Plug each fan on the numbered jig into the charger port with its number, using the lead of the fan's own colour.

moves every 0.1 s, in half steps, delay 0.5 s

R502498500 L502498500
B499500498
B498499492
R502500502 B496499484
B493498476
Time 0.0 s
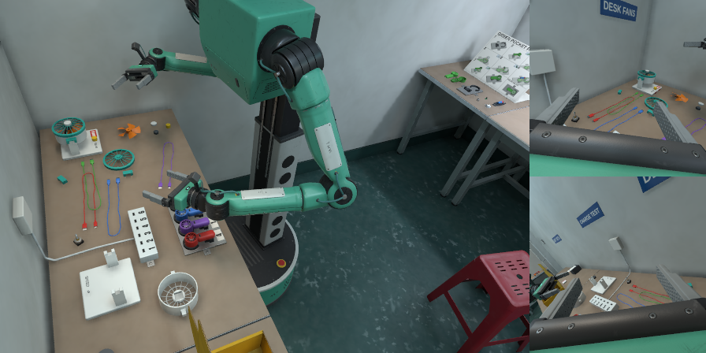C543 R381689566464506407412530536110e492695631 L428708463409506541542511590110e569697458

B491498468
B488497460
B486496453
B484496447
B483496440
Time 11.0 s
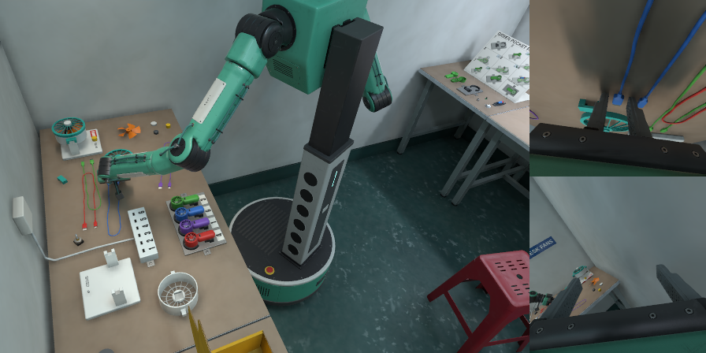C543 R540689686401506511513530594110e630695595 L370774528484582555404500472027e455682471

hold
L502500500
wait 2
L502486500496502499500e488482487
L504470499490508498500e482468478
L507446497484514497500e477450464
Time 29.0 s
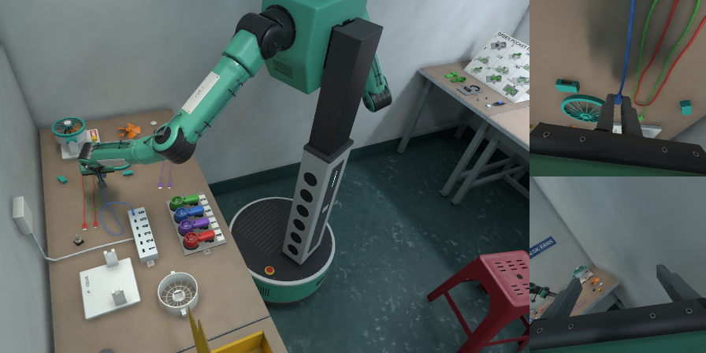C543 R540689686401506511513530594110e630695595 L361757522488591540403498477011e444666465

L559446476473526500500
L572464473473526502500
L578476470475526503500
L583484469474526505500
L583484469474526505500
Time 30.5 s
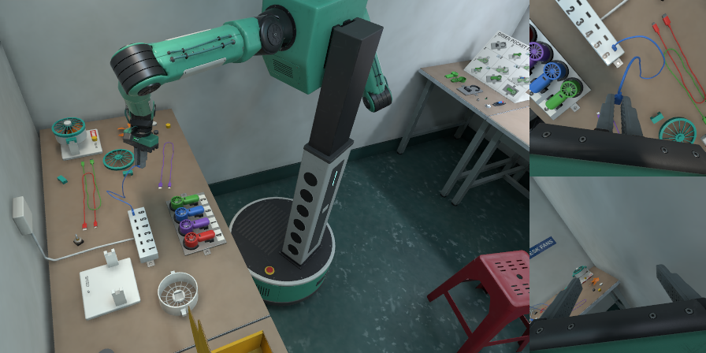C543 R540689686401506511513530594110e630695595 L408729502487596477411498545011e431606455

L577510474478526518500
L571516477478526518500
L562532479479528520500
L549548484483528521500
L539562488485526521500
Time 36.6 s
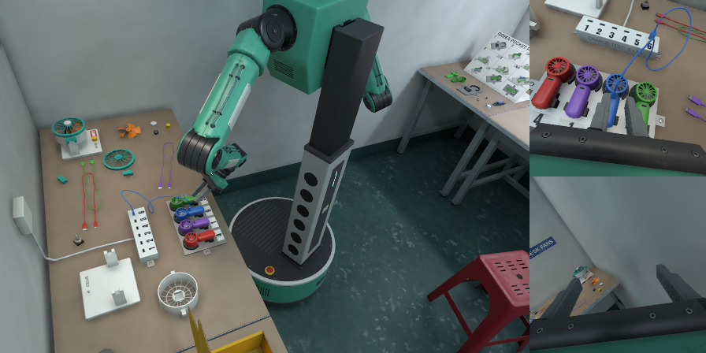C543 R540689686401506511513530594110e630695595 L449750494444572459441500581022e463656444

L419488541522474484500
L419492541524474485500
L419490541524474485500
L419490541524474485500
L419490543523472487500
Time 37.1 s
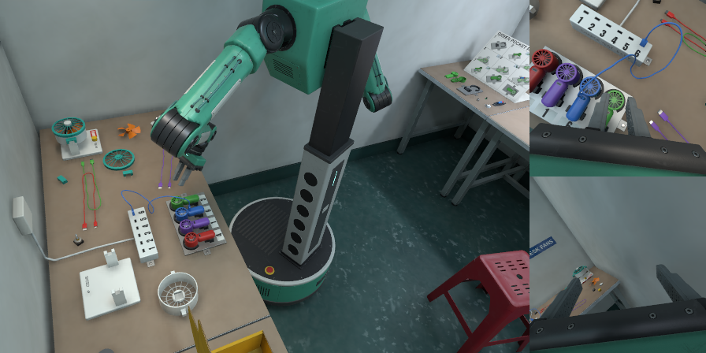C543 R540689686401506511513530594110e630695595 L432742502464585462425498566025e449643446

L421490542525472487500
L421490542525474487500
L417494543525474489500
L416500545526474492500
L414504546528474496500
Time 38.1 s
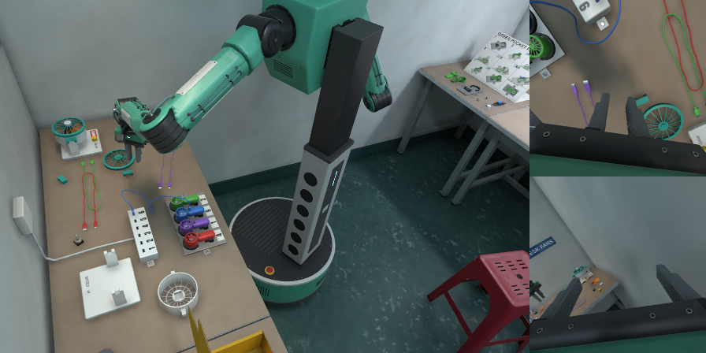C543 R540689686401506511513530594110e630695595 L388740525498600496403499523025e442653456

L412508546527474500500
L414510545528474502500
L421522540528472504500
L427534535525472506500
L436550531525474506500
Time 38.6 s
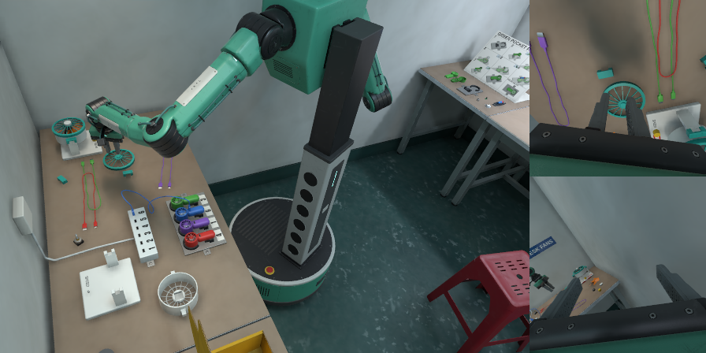C543 R539689686401506511513530594110e630695595 L366742537498598521400498498025e439666470

L443558528525474508500
L456562521521476509500
L468556513516480510500
L485542505511488507500
L498528500505492503500
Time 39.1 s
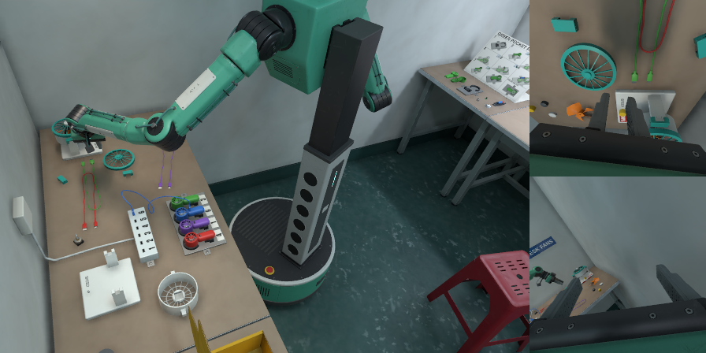C543 R540689686401506511513530594110e630695595 L343751548488588545404501472025e434677489

L502510498502496502500
L502502498
hold
hold
hold
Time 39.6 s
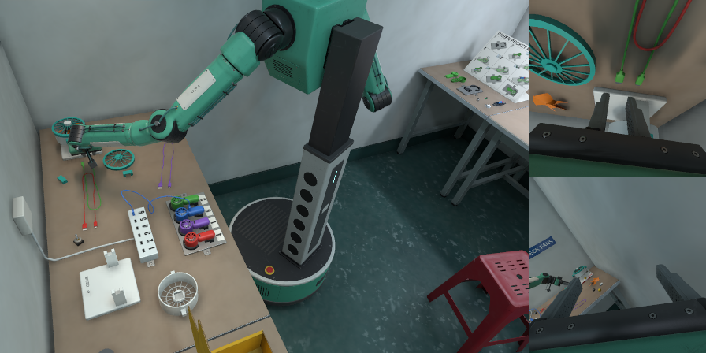C543 R540689686401506511513530594110e630695594 L338763551478582553408501460025e434682502

hold
L504496499
hold
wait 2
L502504502
L499516504
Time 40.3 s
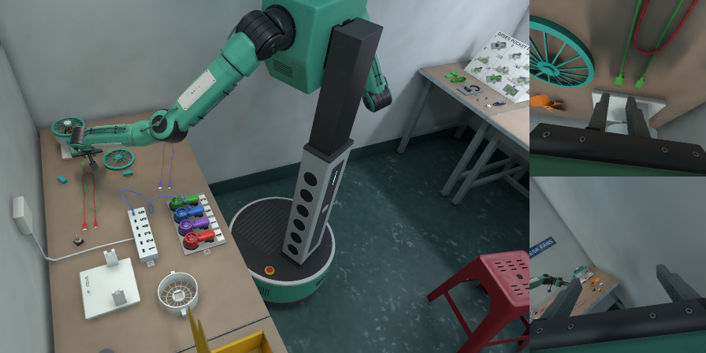C543 R540689686401506511513530594110e630695595 L338763551477582553408500460025e434683502

L498530508
L498536510502498500500
L498534508
L501528506
L502518502
L504512501
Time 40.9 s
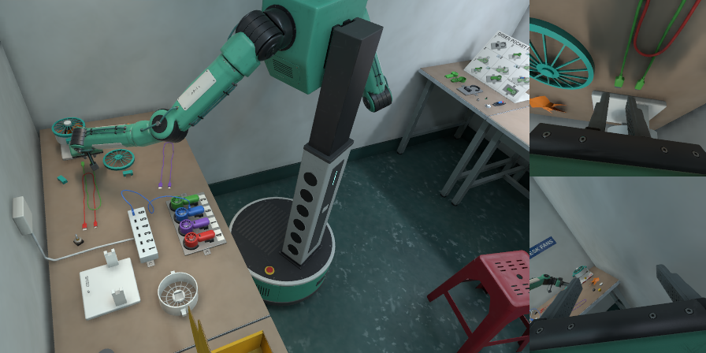C543 R540689686401506511513530594110e630695595 L337767552477582553408500460025e433683506

hold
hold
L502498498498500502475
hold
hold
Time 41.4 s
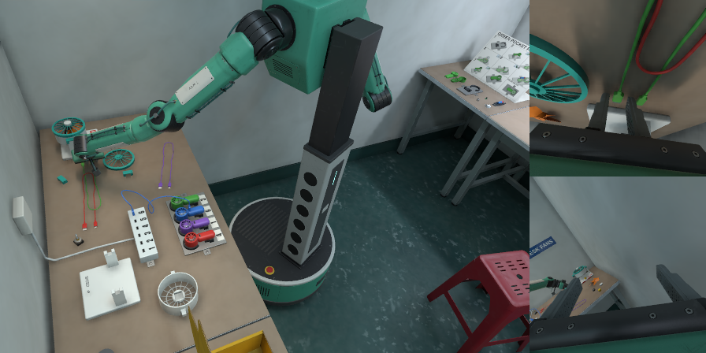C543 R540689686401506511513530594110e630695594 L337773553477581553409501459025e429681515

hold
hold
hold
L500488498497500497500
L503474497489502495500
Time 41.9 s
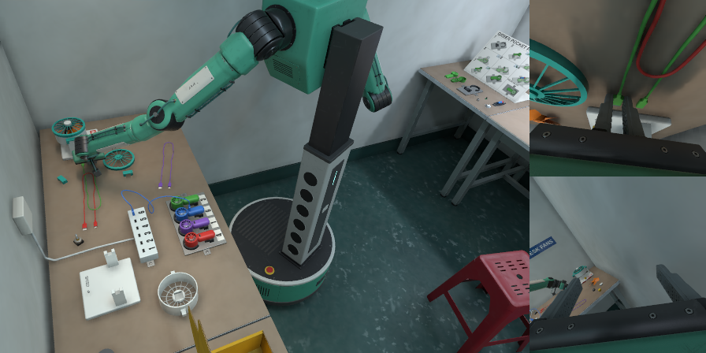C543 R540689686401506511513530594110e630695594 L337774553476582553409500459014e429681515

L507452495481504492500
L516436493474504488500
L530418486470504487500
L547410480468506487500
L559406476468508487500
L561400475468508487500
L563398475468508487500
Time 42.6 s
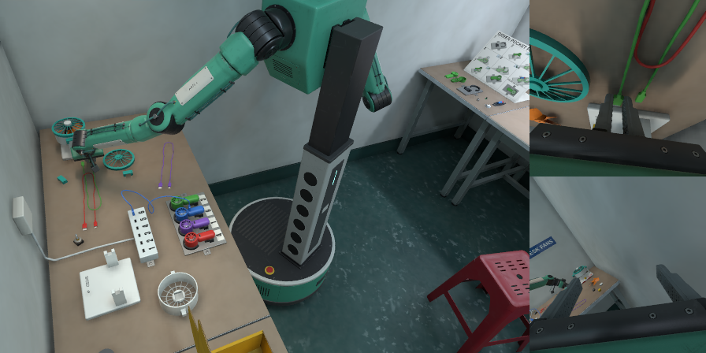C543 R539689686401506511513530594110e630695595 L337768552481587545408500461014e431681506

L563396475470510487500
L565396473468510487500
L564396471468508487500e484446462
L565400467470510489500e486444462
L568406460472512490500
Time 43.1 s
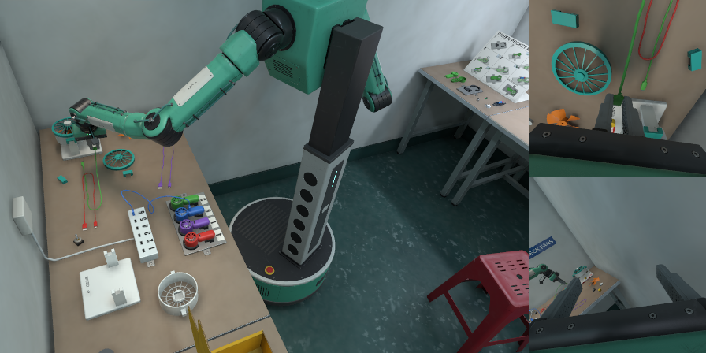C543 R540689686401506511513530594110e630695595 L350745546492598518406498466014e431672486

L574416451473514492500
L578420444475516494500
L579422440476518497500
L579424440476518497500
L578426442477518495500
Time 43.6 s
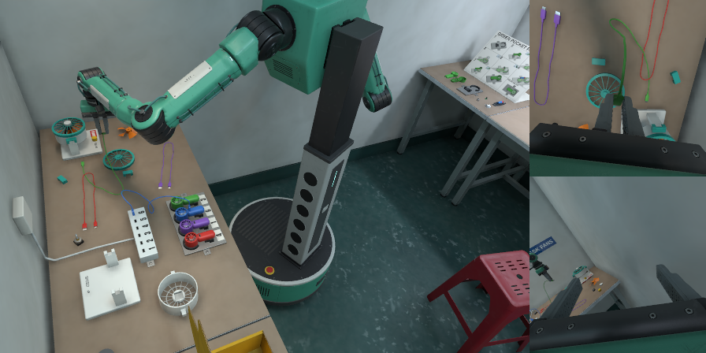C543 R539689686401506511513530594110e630695595 L366719538500600490403498475014e429658474

L577424441477518495500
L577422441476518497500
L577422439476516497500
L579422440476516497500
L577424439476518497500
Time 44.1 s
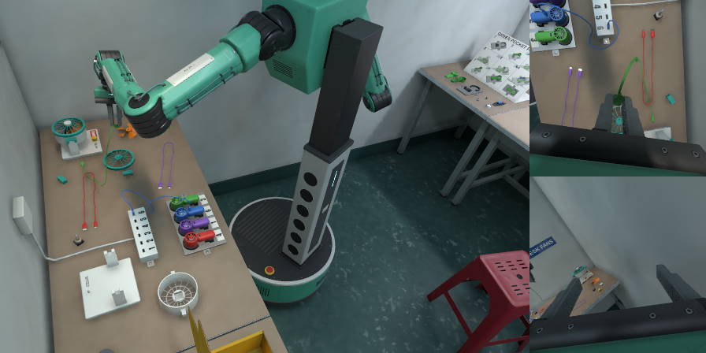C543 R540689686401506511513530594110e630695595 L386700523499595468401496490014e431637459

L565444439478518497500
L549472435480520498500
L528514428484524500500
L507550422485526503500
L496574417487528505500
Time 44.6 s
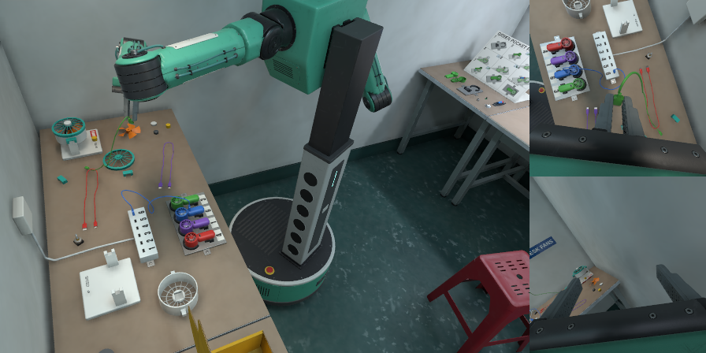C543 R539689686401506511513530594110e630695595 L405681507494586449400497507014e434596453

L491580418487528505500
L491580422487528505500
L493582423487528505500
L494584425489528506500
L495584429489530506500
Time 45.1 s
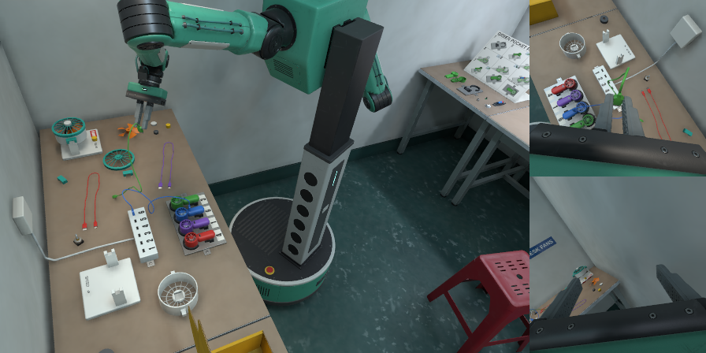C543 R540689686401506511513530594110e630695595 L412686487479575437405499530014e437579456

L496592442490532506500
L499600457493534505500
L503606470495534505500
L505608479495536505500
L506610481495536505500
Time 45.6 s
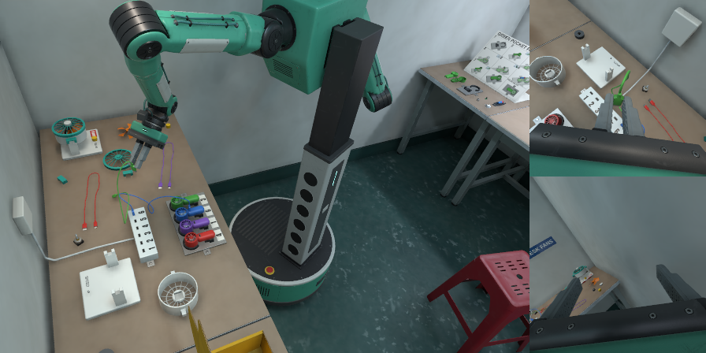C543 R540689686401506511513530594110e630695595 L410706469462567437414499551014e433590456

L504610480495536505500
L503600484497536505500
L504590491499534504500
L503568497499526504500
L502544500500518502500
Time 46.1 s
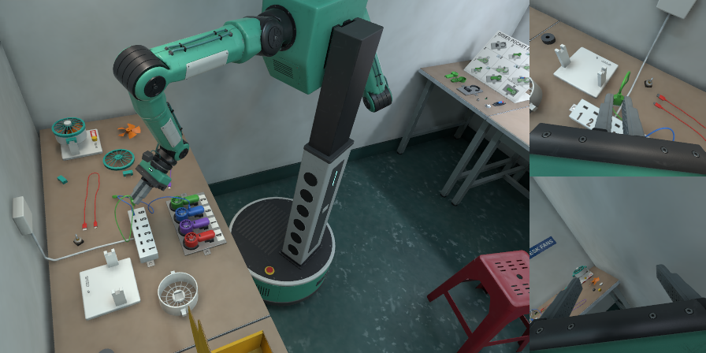C543 R540689686401506511513530594110e630695595 L409736458439561449436500577014e436617451

L500522502
L500508502500504500500
hold
L502498500
hold
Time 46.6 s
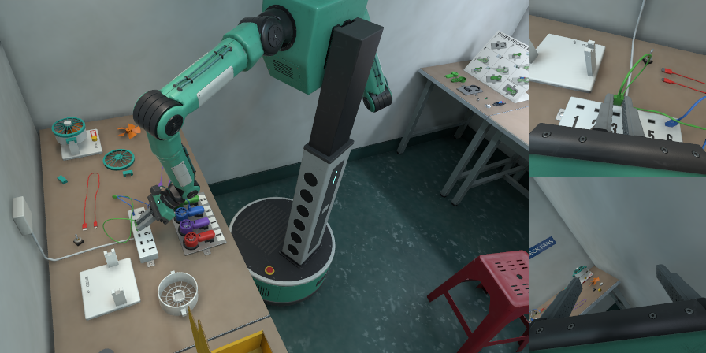C543 R540689686401506511513530594110e630695595 L410757455426557465457499590014e443637448

hold
hold
hold
hold
hold
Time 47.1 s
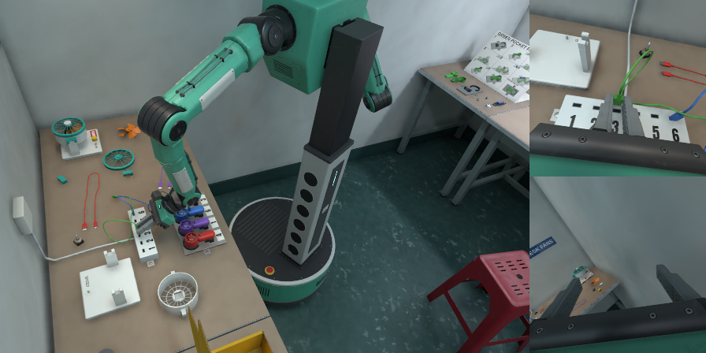C543 R540689686401506511513530594110e630695595 L409758456425557467459499591014e444638448

hold
hold
hold
hold
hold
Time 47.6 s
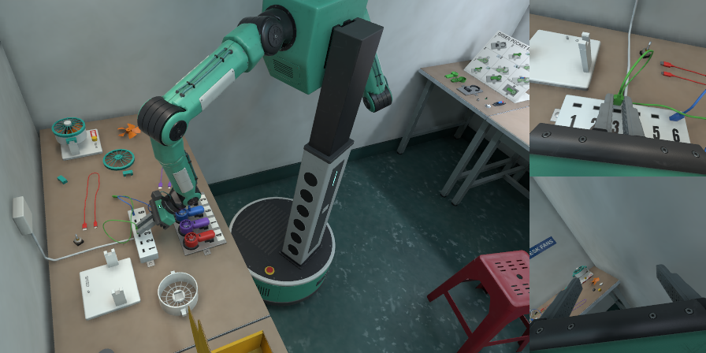C543 R540689686401506511513530594110e630695595 L409758456425557467459499591014e444638448

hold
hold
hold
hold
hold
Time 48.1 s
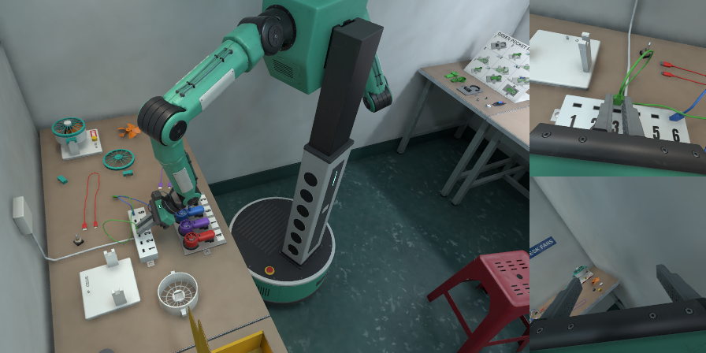C543 R540689686401506511513530594110e630695595 L409758456425557467459499591014e444638448

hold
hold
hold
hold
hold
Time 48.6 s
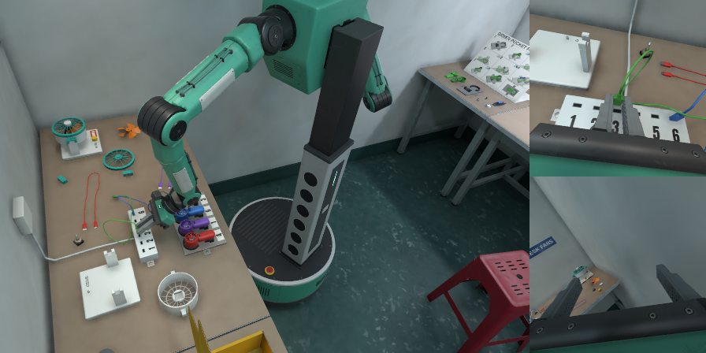C543 R540689686401506511513530594110e630695595 L409758456425557467459499591014e444638448

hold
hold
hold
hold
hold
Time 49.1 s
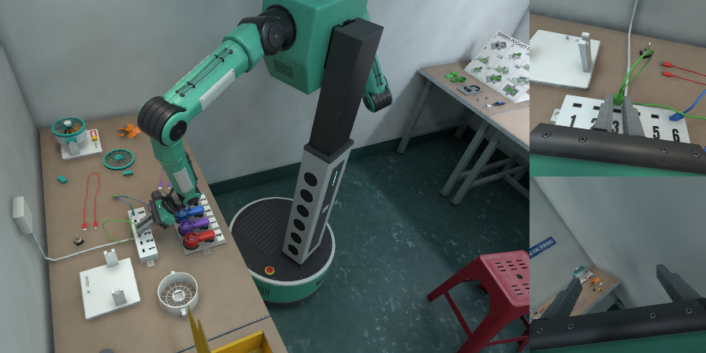C543 R540689686401506511513530594110e630695595 L409758456425557467459499591014e444638448

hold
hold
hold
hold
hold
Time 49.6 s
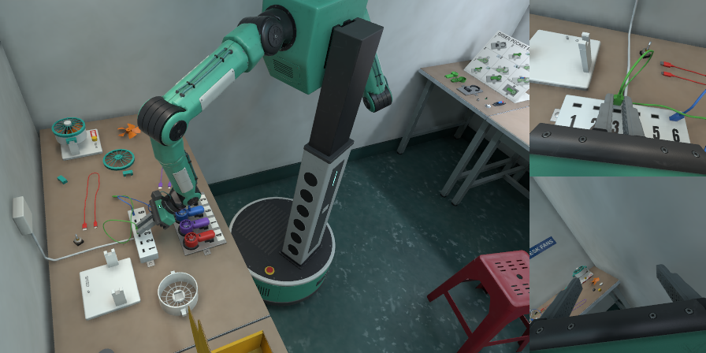C543 R540689686401506511513530594110e630695595 L409758456425557467459499591014e444638448

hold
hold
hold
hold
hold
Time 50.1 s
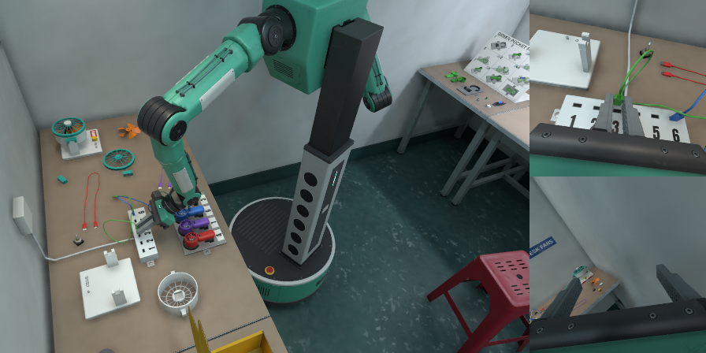C543 R540689686401506511513530594110e630695595 L409758456425557467459499591014e444638448

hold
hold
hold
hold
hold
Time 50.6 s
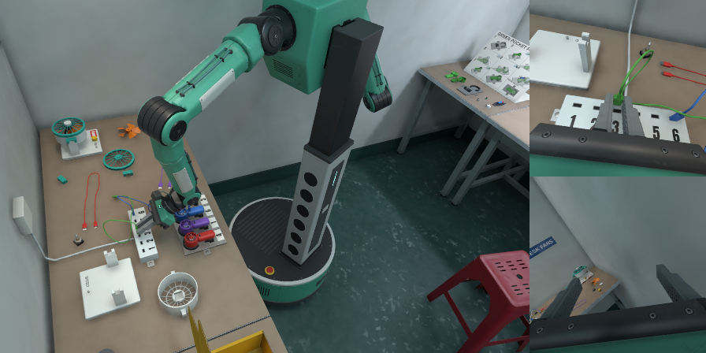C543 R540689686401506511513530594110e630695595 L409758456425557467459499591014e444638448

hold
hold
L503502505
L503506507498498502500
L502508509
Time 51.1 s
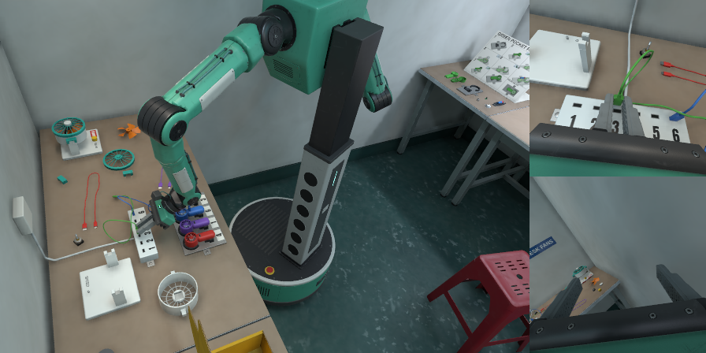C543 R540689686401506511513530594110e630695595 L409758456425557467459499591014e444638448

L502508509
L503508507
L502508502
L502508500
L502510500
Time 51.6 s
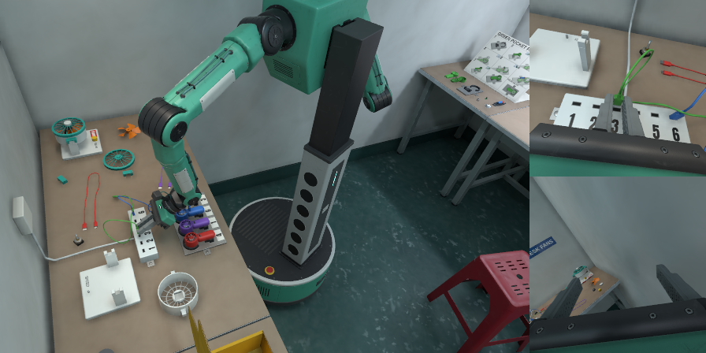C543 R540689686401506511513530594110e630695595 L410760456425557465458500591014e445640448

L502514502
L502518502500500498500
L502524502
L502528500503500495500
L502528500
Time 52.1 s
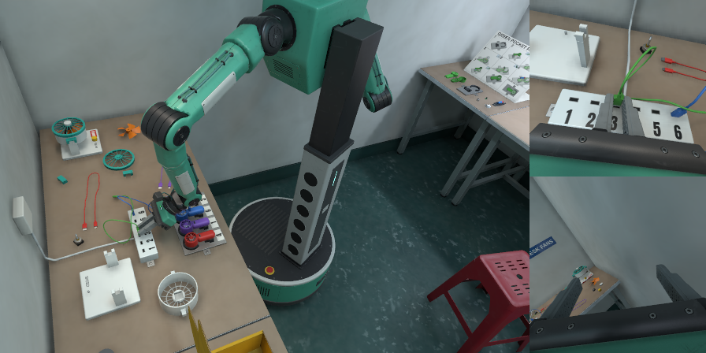C543 R540689686401506511513530594110e630695595 L410763457425557465458500591014e446643449

L502518500
L502510502503500495500
L502502502501500496500
L502496502
L502492502
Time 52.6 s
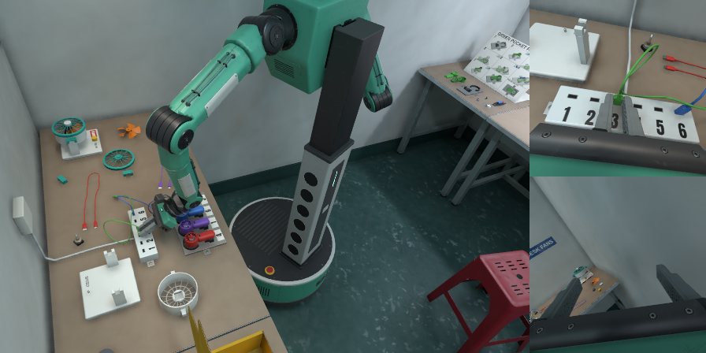C543 R540689686401506511513531594110e630695595 L410765457424555465458500591014e447646449

hold
hold
L502494502500500502511
L503496503
L511490505500496498500
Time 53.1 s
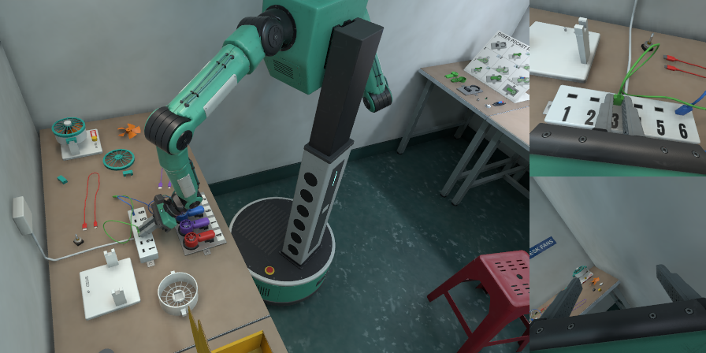C543 R539689686401506511513530594110e630695595 L410765457425557465458500591014e446645449

L519480506501490496500
L526462510504484493500
L533452516506476491500
L521444517508470490500
L508450518511468488500
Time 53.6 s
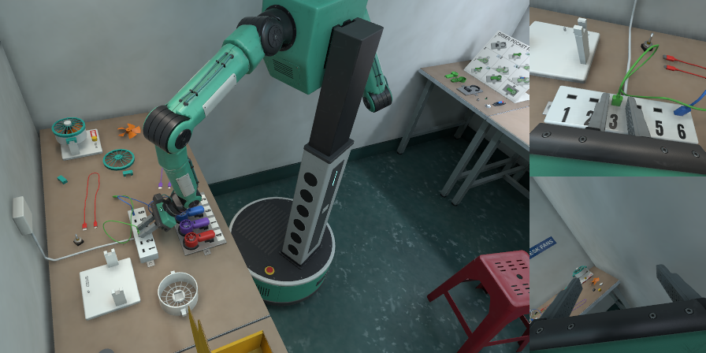C543 R540689686401506511513530594110e630695595 L410764457426557464457500590025e446644449

L494452517511466488500
L490456518511464488500
L485458519513464488500
L485462523513466488500
L481472531514466491500
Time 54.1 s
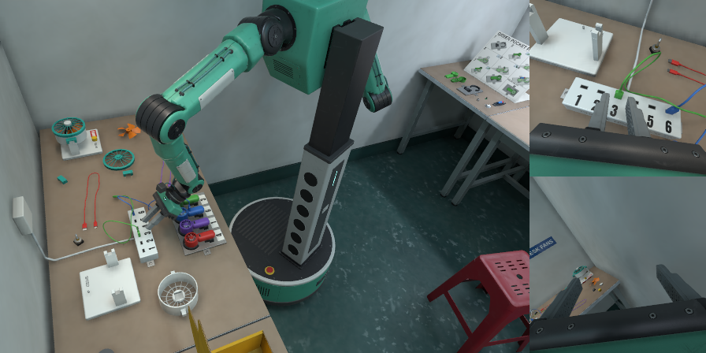C543 R540689686401506511513530594110e630695595 L416753460438564455441500581025e441632449

L476482536516466493500
L473486537518466494500
L471488539517466496500
L469488540515464495500
L472490541516464493500
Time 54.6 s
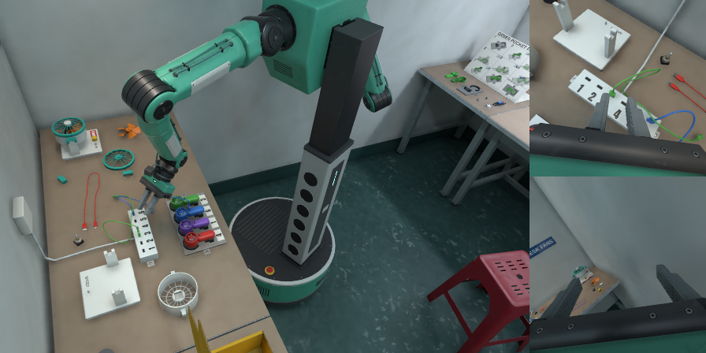C543 R540689686401506511513530594110e630695595 L412743466461575447419500559025e436620451

L470488543518464494500
L470488544517466496500
L470490543517466498500
L471496541517466498500
L468502542516466502500
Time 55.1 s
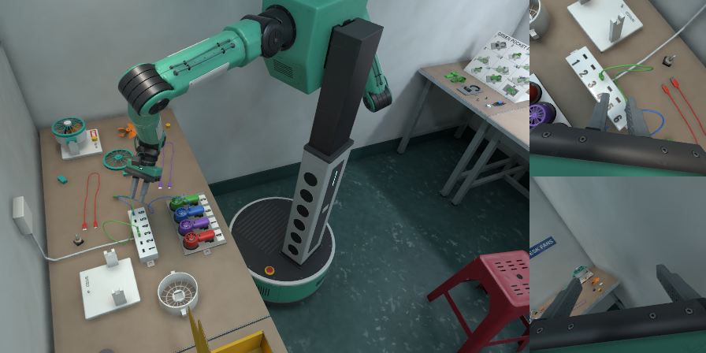C543 R540689686401506511513530594110e630695595 L404740476482585450405498531025e435619452

L470506544516466503500
L468508544518466504500
L466510544517466506500
L468510542517466506500
L468510542517466506500
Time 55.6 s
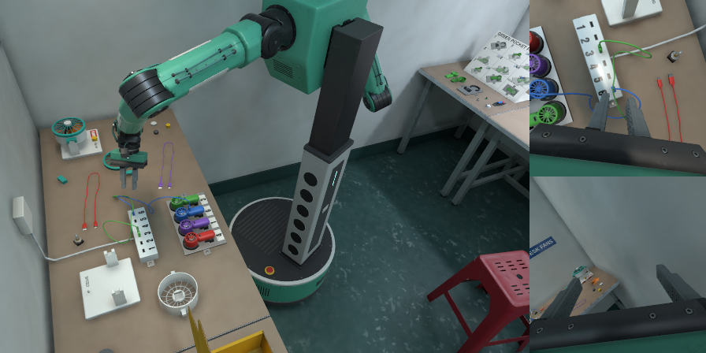C543 R540689686401506511513530594110e630695595 L395739488501593463400499496025e434625453

L466510542517466506500
L468514542517466506500
L471520537515466507500
L477530532514466509500
L479538528514466511500
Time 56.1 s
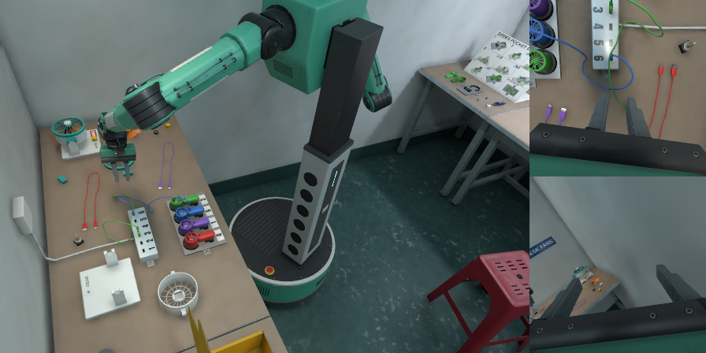C543 R540689686401506511513530594110e630695595 L387741498506597477405498469025e434634455

L483542523512466513500
L484544519509468514500
L487542513504474517500
L490534506493480521500
L494526501483486523500
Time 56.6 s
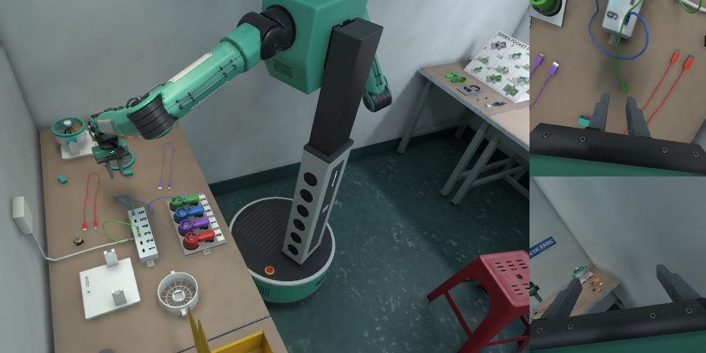C543 R539689686401506511513530594110e630695595 L379748508505600493419500441025e435645458

L495520497478492524500
L495518495476494523500
L497512495479496520500e499520514
L498506498485498513500
hold
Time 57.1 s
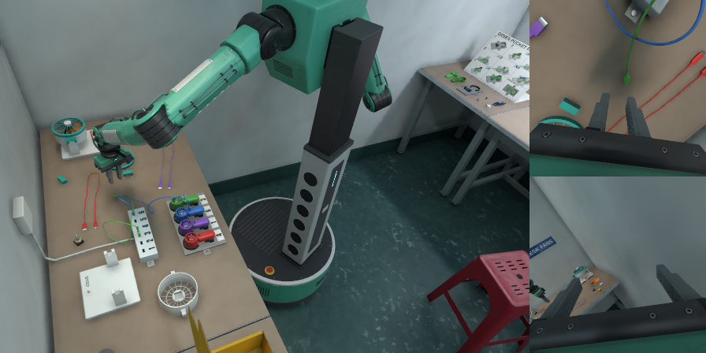C543 R540689686401506511513530594110e630695595 L375758511492600495437491423025e437653461

hold
L502498498500500502500
hold
hold
L503504497
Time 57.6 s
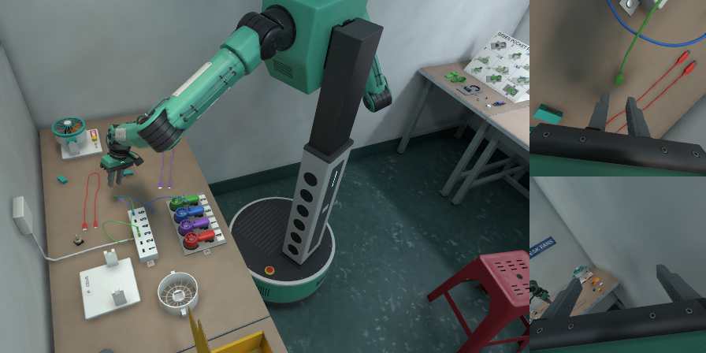C543 R539689686401506511513530594110e630695595 L374762511477595478443468424025e437658464

L504516493500498500500
L505530487
L503536484500498500500
L505534485500498500500
L505526487
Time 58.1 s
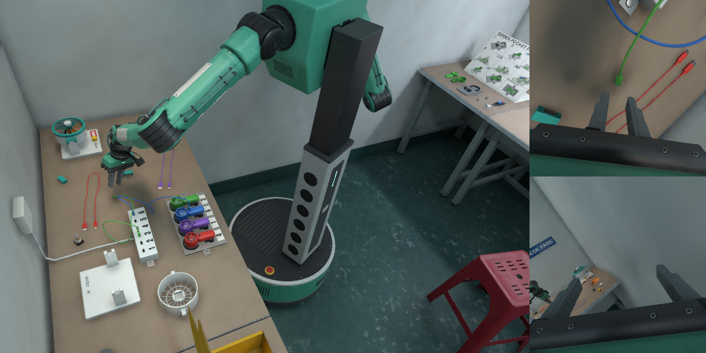C543 R540689686401506511513530594110e630695595 L374763510476594477443467424025e437658464

L507516489
L506508493
hold
hold
L502496500500500500475
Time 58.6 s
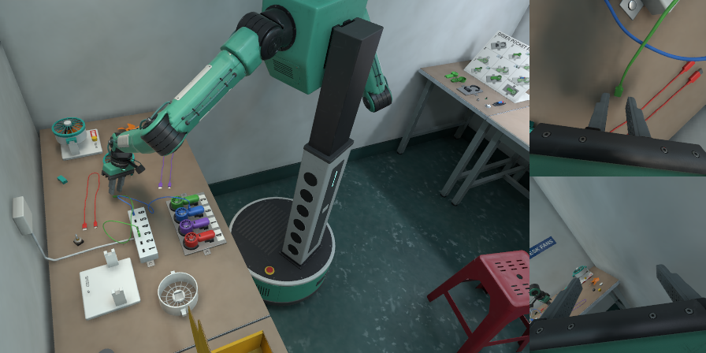C543 R539689686401506511513530594110e630695595 L374772507477594477445468423025e439663466

hold
L502498500
hold
hold
hold
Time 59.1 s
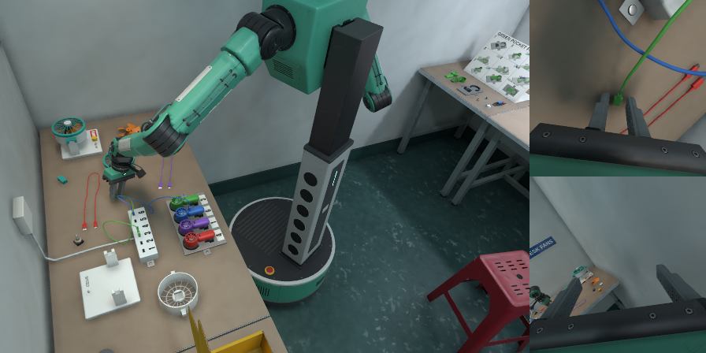C543 R540689686401506511513530594110e630695595 L375773506477595477445468423012e439663466

L504484501498504498500
L504466501497510495500
L505442495496520491500
L510426492495528487500
L514420483491532486500
L518418475489532485500
L521422472489532485500
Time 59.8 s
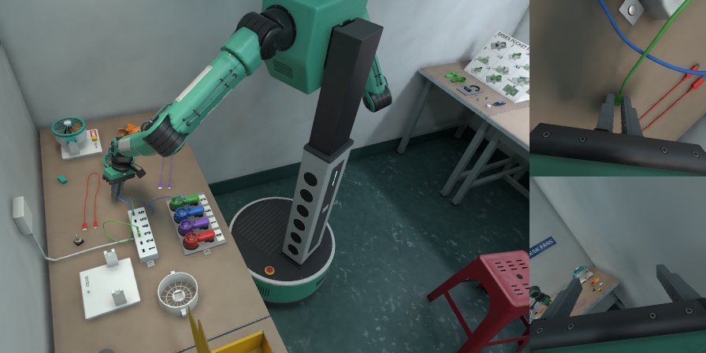C543 R539689686401506511513530594110e630695595 L375771506477595477443468425011e439661465

L521422472487534485500
L523420470487534485500
L523420470487532485500
L527424471487532485500
L533434472487534487500
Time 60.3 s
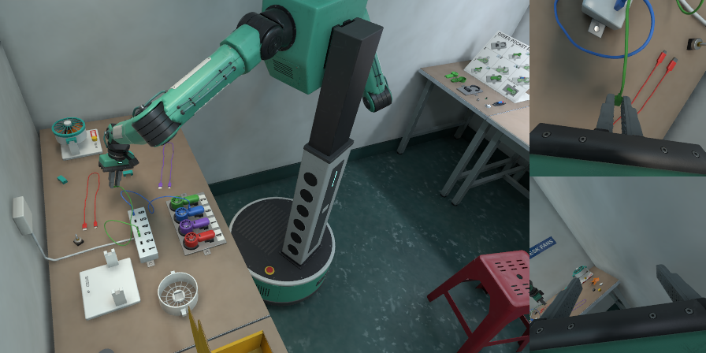C543 R539689686401506511513530594110e630695595 L377753502482595475422470444011e435642457

L548448470486534489500
L564462469484532490500
L574470471483532492500
L580476473481534492500
L582478473481534492500
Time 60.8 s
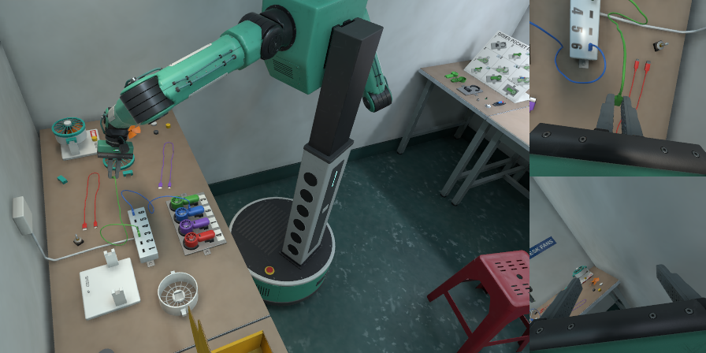C543 R540689686401506511513530594110e630695595 L384732493485594468405477477011e434620453

L581482477481534494500
L578488491482532496500
L576496507482532498500
L577504523480534500500
L575508531479532502500
